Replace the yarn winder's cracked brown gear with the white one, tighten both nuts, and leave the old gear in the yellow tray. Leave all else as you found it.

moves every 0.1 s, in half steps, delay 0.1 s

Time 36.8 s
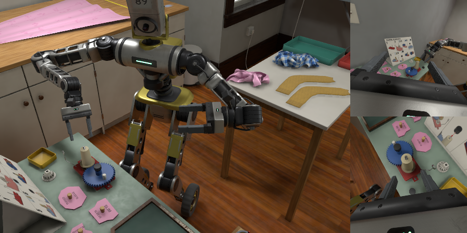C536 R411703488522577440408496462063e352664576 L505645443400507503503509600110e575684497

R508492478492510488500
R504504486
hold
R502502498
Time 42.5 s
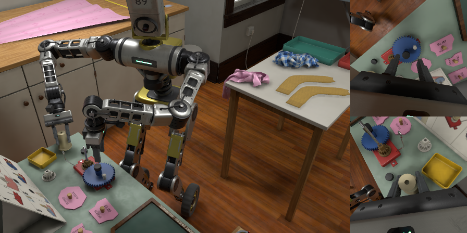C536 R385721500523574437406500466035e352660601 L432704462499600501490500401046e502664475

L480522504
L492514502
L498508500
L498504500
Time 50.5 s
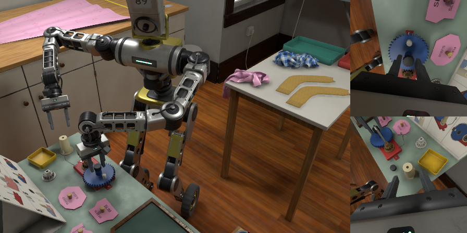C536 R381709512523574436406500466054e356650616 L429720463501600500408501461036e499668477

L500500500500610502500
L500498500500612502500
L500500500500612500500e502484496
L500500500498610500500
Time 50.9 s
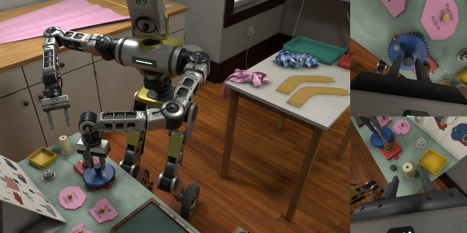C536 R381709512523574437406500466054e356650616 L429719463500600500409500540036e500666477

L500500500500604500500
L500500500500576500500
L500500500500544500464
L500500500500514500500
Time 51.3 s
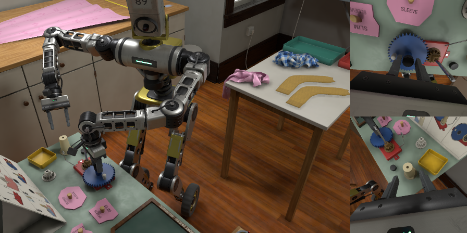C536 R381709512523574437406500466054e356650616 L429720463500600500445500583027e500664476

L498500502500488500500
L500500502500446500500
L500500502500408500500
L500500502500390500500
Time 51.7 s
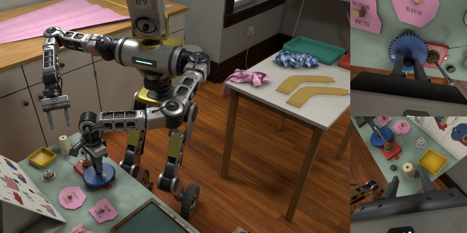C536 R381709512523574437406500466054e356650616 L429720463500600500420500559027e500665476

L498500502500386500500e500502502
L498500502500384500500
L498500502500386502500
L498500502500386502500
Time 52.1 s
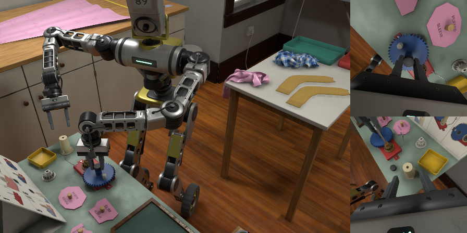C536 R381709512523574437406500466054e356650616 L429719463500600500402500480027e500667477

L498500502502386500500
L498500502500386500500
L498498502500386502500e500504500
L498498502500386502500
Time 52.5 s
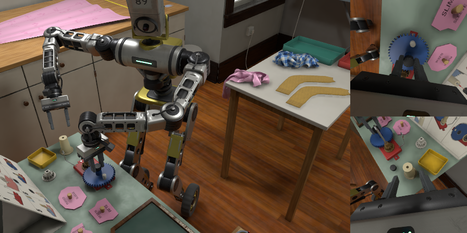C536 R381709512523574437406500466054e356650616 L429719463500600500449500414027e499669477

L498498502500386500500
L498498502500386500500
L498498500500386502500
L498498500500386502500
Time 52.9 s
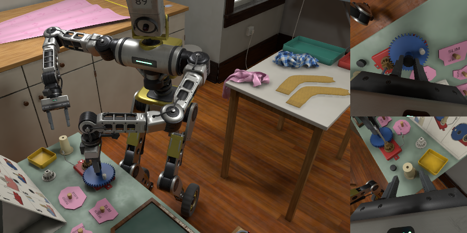C536 R381709512523574437406500466054e356650616 L429719463500600500530500405027e499672478

L498498500500386500500
L498498500500388500500e498510506
L498498500500388500500
L498498500500386500500
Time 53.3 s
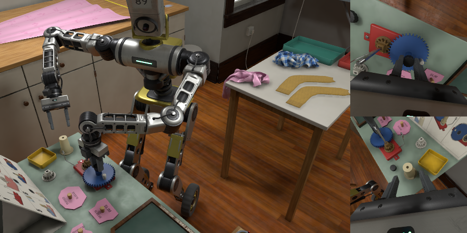C536 R381709512523574436406500466054e356650616 L429719463500600500591500458027e498674480

L498498500500386500500
L498498500500386500500e498512506
L498498500500386500500
L498498500500386500500
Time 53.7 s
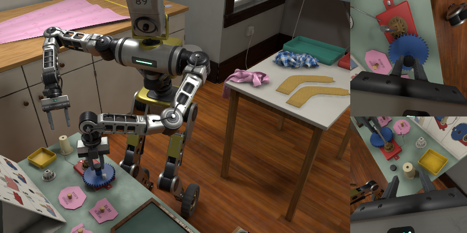C536 R381710512523574437406500466054e356650616 L429719463500600500592500540027e497678481

L500498500500388500500
L500498500500388500500
L500498500500394500500e494510508
L500498500500432500500
